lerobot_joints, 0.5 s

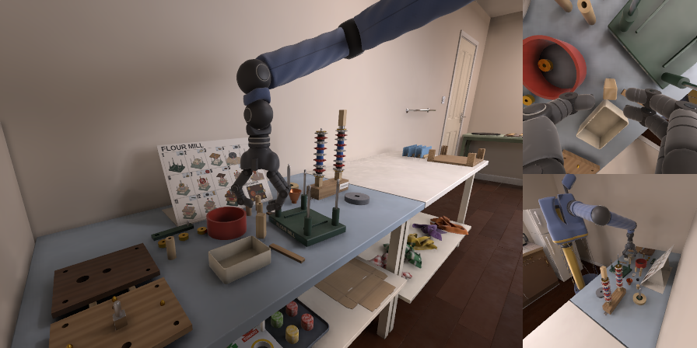R joints 41 87 -64 114 -70 -11 -36, 483 -623 107, -1 1 -100, -87 49 1, 44, tips 0 -34 158, 15 32 160, -15 33 160. Torso joints 798. Base. Camera 608 9 376, -19 -95 -25, -98 20 -1
{"j1.pos": 41.3, "j2.pos": 87.1, "j3.pos": -63.9, "j4.pos": 114.4, "j5.pos": -70.3, "j6.pos": -11.0, "j7.pos": -35.9, "grip.pos": 29, "thumb_x.pos": 0.0, "thumb_y.pos": -34.0, "thumb_z.pos": 158.4, "index_x.pos": 15.2, "index_y.pos": 32.4, "index_z.pos": 160.3, "middle_x.pos": -15.2, "middle_y.pos": 32.5, "middle_z.pos": 160.2, "t1.pos": 797.8, "forward.pos": 0.0, "left.pos": 0.0, "turn_left.pos": 0.0}

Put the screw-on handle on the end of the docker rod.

{"j1.pos": 40.5, "j2.pos": 86.7, "j3.pos": -64.4, "j4.pos": 113.8, "j5.pos": -68.9, "j6.pos": -11.8, "j7.pos": -36.2, "grip.pos": 29, "thumb_x.pos": 0.0, "thumb_y.pos": -34.2, "thumb_z.pos": 158.4, "index_x.pos": 15.2, "index_y.pos": 32.3, "index_z.pos": 160.6, "middle_x.pos": -15.2, "middle_y.pos": 32.1, "middle_z.pos": 160.5, "t1.pos": 797.8, "forward.pos": 0.1, "left.pos": -0.1, "turn_left.pos": 0.0}
